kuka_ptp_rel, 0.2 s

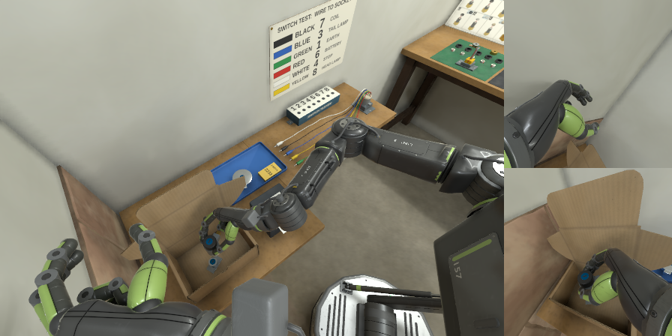R joints 80 25 -82 97 28 -67 131, 614 0 153, 43 64 -64, 84 -55 1, 34, tips 15 23 124, 23 69 125, 6 76 126, -10 43 56, -22 41 51. L joints 87 31 -37 99 32 -76 105, 604 128 512, 70 -67 -26, -72 -66 -24, 46, tips 15 -16 124, 24 -77 125, 6 -77 125, -10 -40 66, -21 -39 60. Torso joints 381. Base. Camera 417 166 758, 21 -55 -81, -96 -27 -7

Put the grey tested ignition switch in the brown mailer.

R: PTP_REL {A1 -0.43, A2 -4.60, A3 -0.40, A4 -10.25, A5 1.93, A6 7.86, A7 -5.23}
R: GRIP(19.2)
L: PTP_REL {A1 -0.02, A2 0.01, A3 0.00, A4 0.11, A5 -0.03, A6 -0.05, A7 0.05}
